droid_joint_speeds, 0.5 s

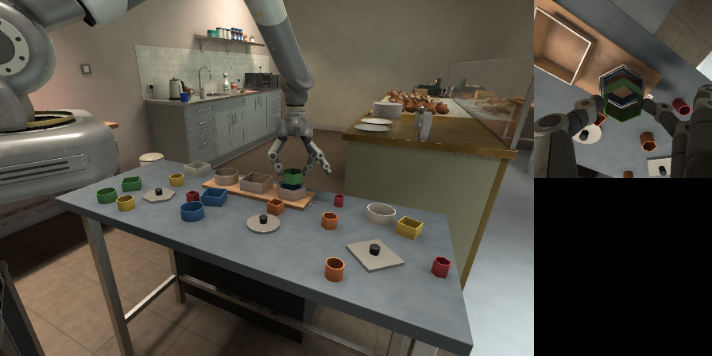R joints 5 53 14 86 -29 51 38, 679 44 961, 0 0 -100, 81 -59 0, 55, tips 0 -40 176, 30 112 167, 0 38 178, -30 111 167. Torso joints 907. Base. Camera 77 -549 1271, 59 71 -38, 77 -64 0

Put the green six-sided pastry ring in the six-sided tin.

[0.00, 0.02, 0.02, -0.01, -0.03, -0.01, 0.03, 0.73, 0.000, 0.000, 0.000, 0.000, 0.000, 0.000, 0.000, 0.000, 0.000, 0.000, 0.000, 0.000, 0.000, 0.000, 0.000, 0.000]
